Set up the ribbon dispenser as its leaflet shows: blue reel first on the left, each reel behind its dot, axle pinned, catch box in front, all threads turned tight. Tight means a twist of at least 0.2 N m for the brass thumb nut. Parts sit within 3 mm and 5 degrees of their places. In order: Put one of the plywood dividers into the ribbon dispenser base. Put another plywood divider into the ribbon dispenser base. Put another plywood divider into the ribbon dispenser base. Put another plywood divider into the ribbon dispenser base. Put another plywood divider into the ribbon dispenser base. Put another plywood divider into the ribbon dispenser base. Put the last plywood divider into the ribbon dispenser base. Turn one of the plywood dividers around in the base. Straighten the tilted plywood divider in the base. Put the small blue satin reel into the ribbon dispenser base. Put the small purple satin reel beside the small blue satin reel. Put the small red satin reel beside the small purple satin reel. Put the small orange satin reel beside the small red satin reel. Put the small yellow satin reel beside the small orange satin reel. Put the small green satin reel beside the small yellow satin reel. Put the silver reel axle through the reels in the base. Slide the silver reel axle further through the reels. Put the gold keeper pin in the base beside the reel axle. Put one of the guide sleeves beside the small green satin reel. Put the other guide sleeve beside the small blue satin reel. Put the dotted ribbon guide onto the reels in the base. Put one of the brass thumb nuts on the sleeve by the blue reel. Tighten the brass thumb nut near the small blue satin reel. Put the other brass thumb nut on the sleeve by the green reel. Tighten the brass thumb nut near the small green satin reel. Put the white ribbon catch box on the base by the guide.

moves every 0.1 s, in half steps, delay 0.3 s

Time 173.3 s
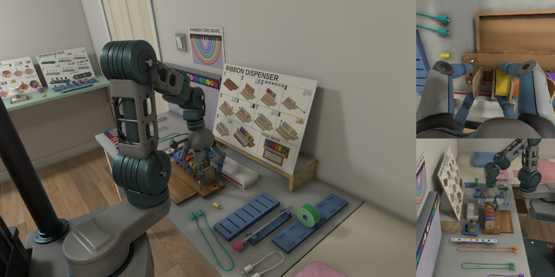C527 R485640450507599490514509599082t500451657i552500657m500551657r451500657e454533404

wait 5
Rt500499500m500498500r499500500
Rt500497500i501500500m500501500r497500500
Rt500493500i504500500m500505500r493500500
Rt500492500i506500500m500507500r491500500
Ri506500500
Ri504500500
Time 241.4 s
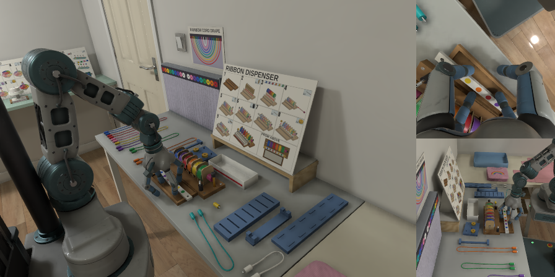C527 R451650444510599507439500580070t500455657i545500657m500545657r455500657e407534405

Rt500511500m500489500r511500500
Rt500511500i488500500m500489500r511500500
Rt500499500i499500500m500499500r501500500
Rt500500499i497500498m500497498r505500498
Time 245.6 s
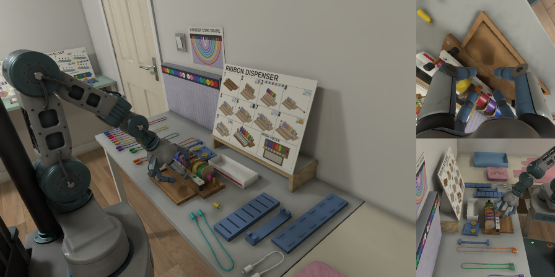C527 R461642453538588528441500580060t500460657i538500657m500539657r461500657e400533400

R490504494489500515500m500498500
R495508496493500512500
R499512497495500507500
hold
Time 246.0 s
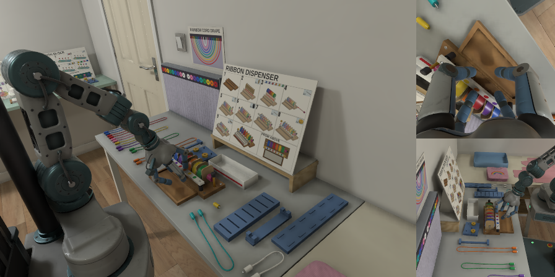C527 R458642450530593522441500580061t500460657i539500657m500540657r460500657e400533400

hold
hold
R500496500
R500484500e498486499
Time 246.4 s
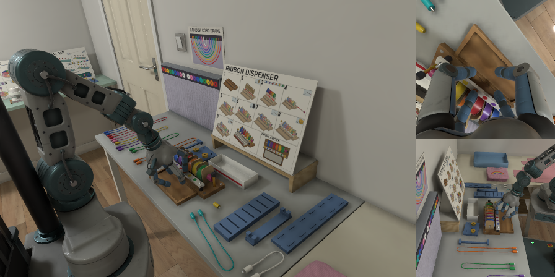C527 R458644450527594520441500580060t500460657i539500657m500540657r460500657e402533401

R500468500e500468500
R500454500e498456499
R501446498e493454495
R499448497e495454496
R500454500e500454500
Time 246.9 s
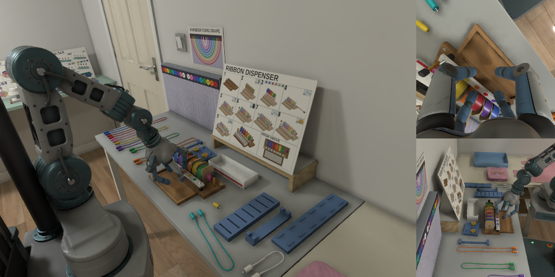C527 R458639450527594520441500580060t500460657i539500657m500540657r460500657e401527401

R502458501e502456501
R500456500e500458500
R500460500e502458501
R500472500e510460508
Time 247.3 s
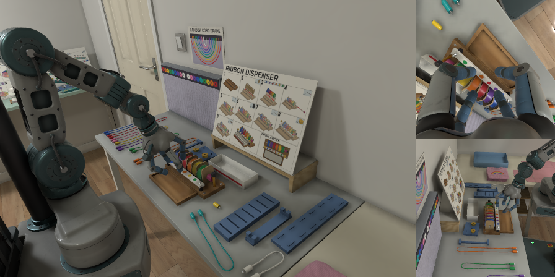C527 R458628450527594520441500580060t500460657i539500657m500540657r460500657e401518400

hold
hold
hold
hold
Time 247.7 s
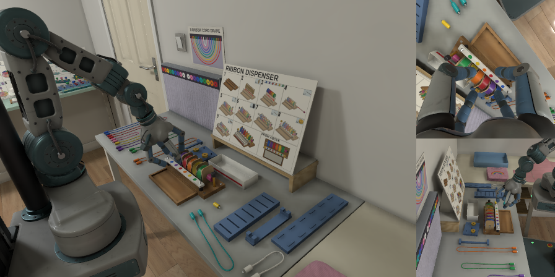C527 R458621450527594520441500580060t500460657i539500657m500540657r460500657e402510401

R500498500
R500498500i499500500m500499500
R501492507499502502500t500511500i488500500m500488500r511500500
R506484518498508504500
R515490543499518508500t500511500i489500500m500489500r511500500
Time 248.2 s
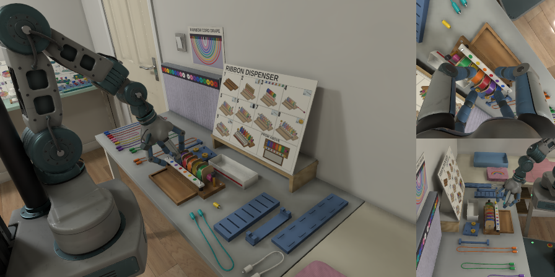C527 R458621450527594520441500580060t500460657i539500657m500540657r460500657e402510401

R523504570497530512500t500502499i496500499m500496499r504500499
R531518597497540518500t500505498i492500497m500492497r508500497
R536524612496548520500t500501500i498500500m500498500r502500500
R539526620497550523500t500504499i494500498m500494498r505500498
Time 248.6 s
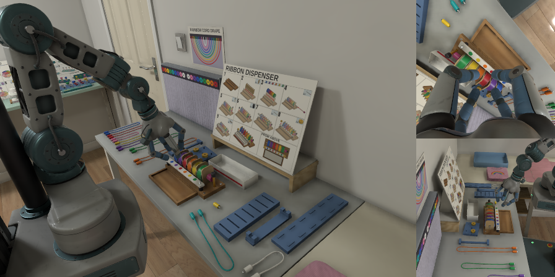C527 R460620456525595517448499586038t500472657i528500657m500528657r471500657e407512408

R540524623497552523500t500503500i495500499m500496499r504500499
R540524623497552523500t500498501i502500501m500502501r497500501
R540526623497550523500t500500501i499500500m500499500r501500500
R532540600499542519500t500498501i504500502m500504502r496500502
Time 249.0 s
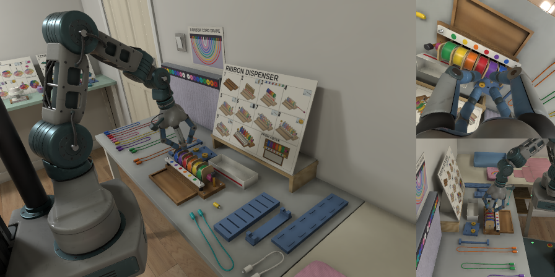C527 R467625479515599506481497598030t500474656i524500656m500524656r475500656e424521431

R523562566500528511500i503500501r499500501e551572560
R512566533502514505500e529552534
R505556513r499500501e515534517
R504534502
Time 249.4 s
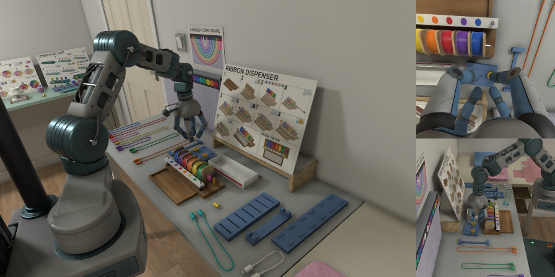C527 R474632502501600499515501599031t500474657i524500657m500524656r475500656e439536449

R501514498m500501500
hold
hold
hold
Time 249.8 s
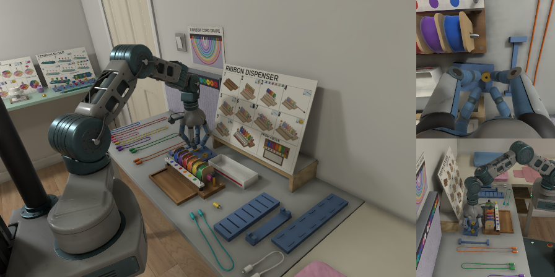C527 R474642504500600499519501598033t500473657i526500657m500526657r473500657e442541451

hold
R496510500
R494522500
R494528500
R498524499
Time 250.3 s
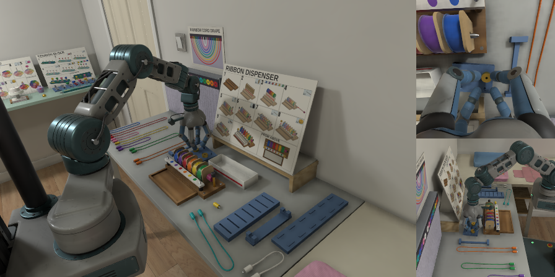C527 R475642504500600500518500598034t500473657i526500657m500526657r473500658e441541451

R500514500
hold
hold
Rt500504500i496500500m500495500r505500500
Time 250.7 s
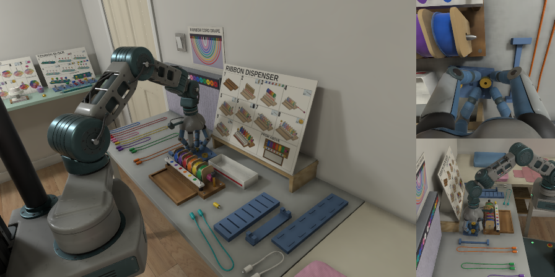C527 R474648504500600500518500598034t500473657i526500657m500526657r473500658e442544453

hold
Rt500504500i496500500r505500500
Rt500504500i496500500m500495500r505500500
Rt500504500i496500500r504500500
Rt500502499i497500498m500496498r504500498
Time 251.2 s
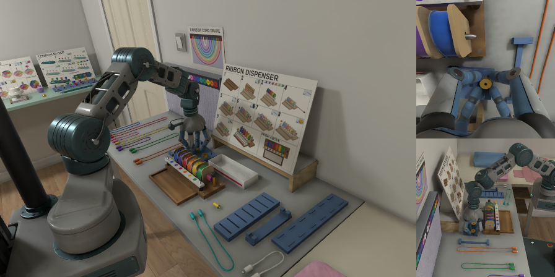C527 R474648504500600500518500598027t500477657i523500657m500523657r477500658e442543453

Ri495500497m500495497r505500497
Rt500502498
Ri496500498m500496498r504500498
hold
hold
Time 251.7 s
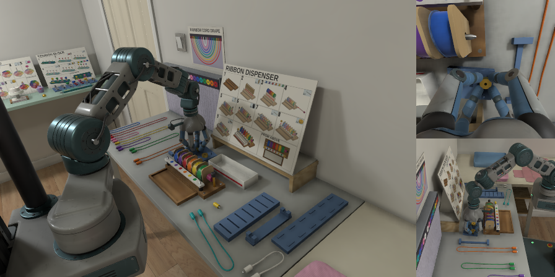C527 R474648504500600500518500598023t500479657i521500657m500520657r480500657e442544453

R500482500
R500460500
R496436498
R486426496500504500500
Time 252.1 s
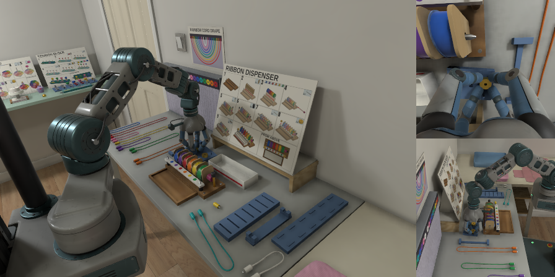C527 R473648504500600500518500598022t500479656i521500657m500520657r480500657e442543452

R450436490500526500500
R412454477500550500500
R394470452499568502500
R404478428499574502500e421456439
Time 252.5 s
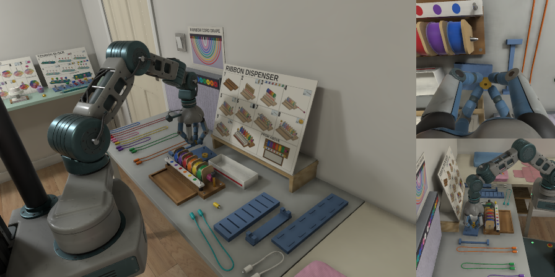C527 R471635504500600500522500598022t500479656i521500657m500520657r480500657e437535448

R431484415499566502500
R455490416499554502500
R478504439497536501500
R490516466497520501500
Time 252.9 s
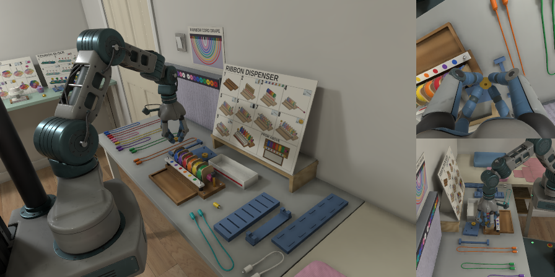C527 R451629493500600501564500577022t500479656i521500657m500520657r480500657e421525436

R495516487
hold
R501500498
hold
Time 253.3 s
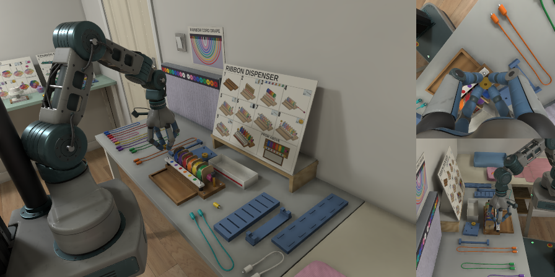C527 R447630482500600500580500560022t500479656i521500657m500520657r480500657e418522431

hold
R502512501
R502524501
R503528499
R501524498503500499500
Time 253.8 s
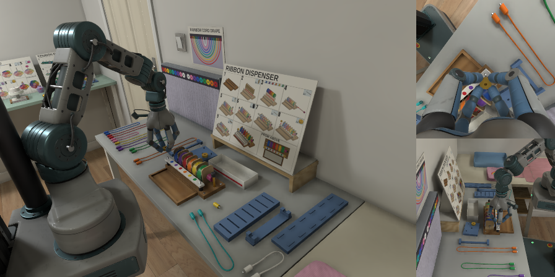C527 R447631481500600500580500560022t500479656i521500657m500520657r480500657e418523431

R501520498
R500516500
R500516500
R500514500
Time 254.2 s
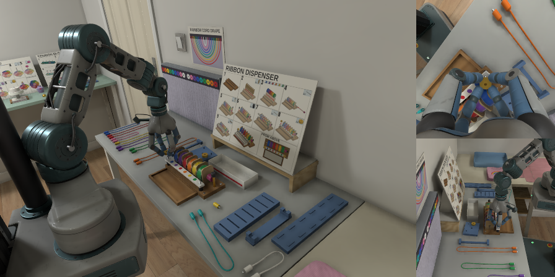C527 R447636481500600501580500560022t500479656i521500657m500520657r480500657e419525433

R500508500
hold
hold
Rt500501500i497500499m500497499r503500499
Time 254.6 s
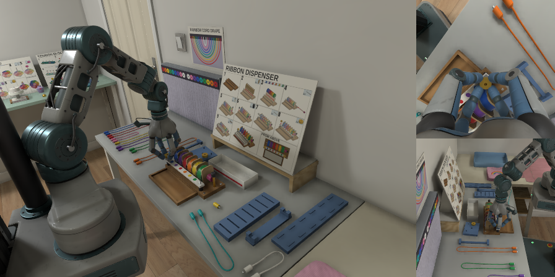C527 R447639481500600501580500560022t500479656i521500657m500520657r480500657e420526435

R500500500i499500500m500499500r501500500
Rt500499500i501500500m500501500r499500500
Rt500498500i502500500m500502500r498500500
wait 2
R501496498m500502500r498500500
R498482495500498500500i501500500
R495470487500496500500t500499500m500502500r498500500
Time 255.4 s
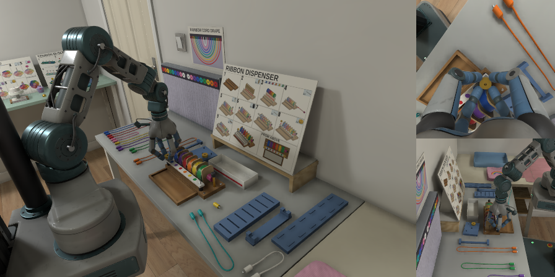C527 R447639481500600501580500560027t500477657i523500657m500522657r478500657e420526435

R480476459498488499500i502500500e484468470
R470492436498480499500
R481506440498466499500
R497516460500454500500
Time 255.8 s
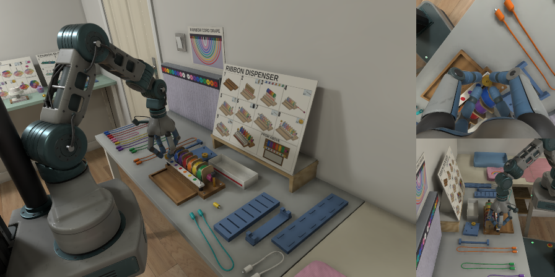C527 R445635478500600501577500563029t500476657i524500657m500524657r476500657e418522431

R512522481497452501500
R516522494497456501500
R514514508500456500500
R508506518500466500500
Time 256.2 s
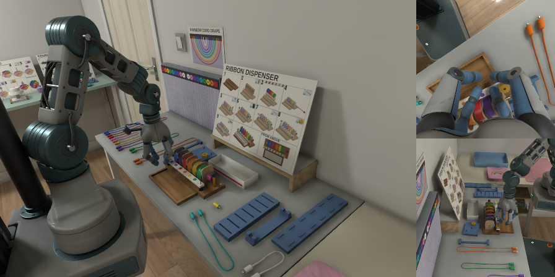C527 R444638468500600500556500583030t500476657i525500657m500525657r475500657e418519427

R486502524500518500500
R463500528500576500500m500502501
R454500537502606501500t500499501i500500501m500506503
R463500547502612501500m500509504
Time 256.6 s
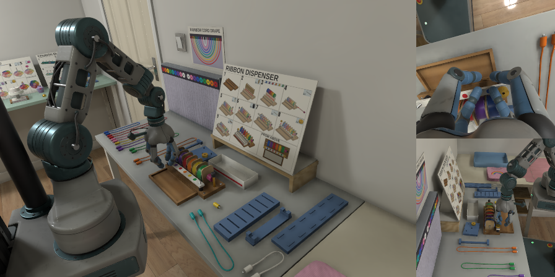C527 R445640471500600500544501590025t500476657i525500657m500520655r475500657e420521430

R482502553502612501500m500512504e499510528
R497502555500614500500m500514505
R515502552502614501500m500515506
R523502544502600501500m500517506
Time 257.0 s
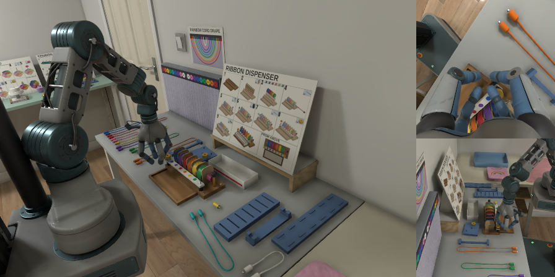C527 R437640479500600500594500534023t500475658i525500658m500517654r475500657e416523434

R506502533502526501500m500518507
R479502513500444500500m500518506
R453500461500398500500m500511503
R451498408500388500500m500496499
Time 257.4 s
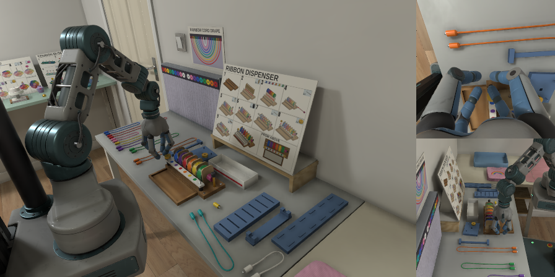C527 R439640488500600500598500479032t500475658i525500658m500525658r475500657e418526439

R509498389500388500500m500491497
R572500404500388500500m500490497
R586502460498388499500
R554500510498404499500
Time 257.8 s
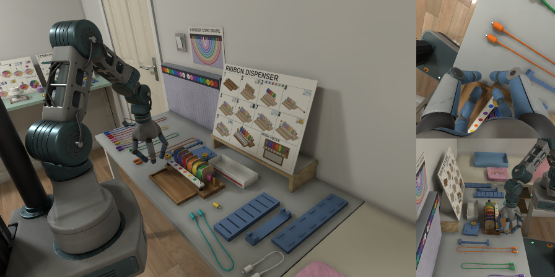C527 R433640474501600500585499552037t500475658i525500658m500531660r475500657e415519431

R505500530498478499500
R469500528499560502500
R454498537502602501500m500505502
R462500549500612500500m500509503
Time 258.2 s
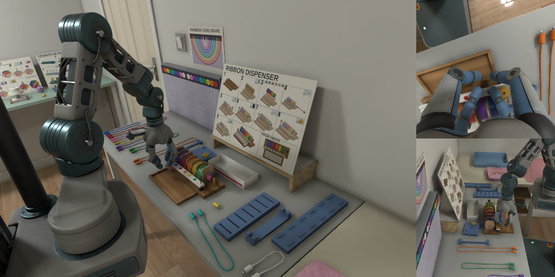C527 R445640471500600500545500589027t500475658i525500658m500520656r475500657e423518431

R482502555500614500500m500510503
R501502555502614501500m500512504
R515502552502614501500m500514505
R524502547502600501500m500516506
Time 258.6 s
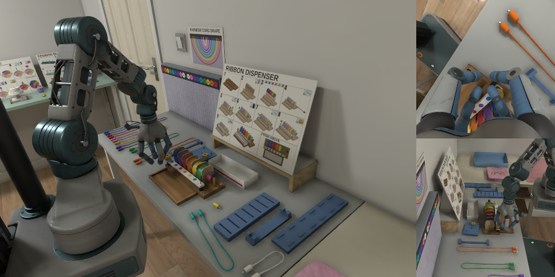C527 R437640479500600499594500534024t500475658i525500658m500518654r475500657e418521435

R507502535502526501500m500517506
R479502515500442500500m500517506e487506505
R452500460500398500500m500509502
R451498408500388500500m500496499
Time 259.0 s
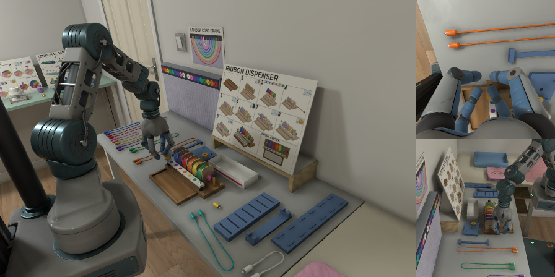C527 R439640488500600500598500478032t500475658i525500658m500525658r475500657e420525440

R511498390502388501500m500492498
R573500407500388500500m500492498
R584502459498390499500
R553500509498404499500
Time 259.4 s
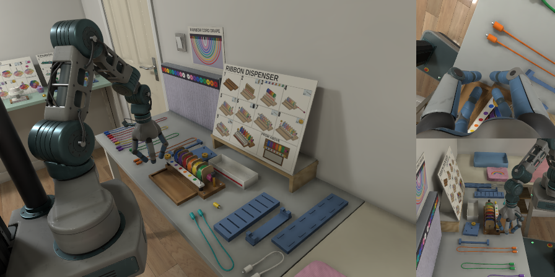C527 R433640474500600501585500553036t500475658i525500658m500530659r475500657e416519431

R505500530498478499500
R471500529500560500500
R456500538500602500500e463514515
R464500546500604500500m500508503
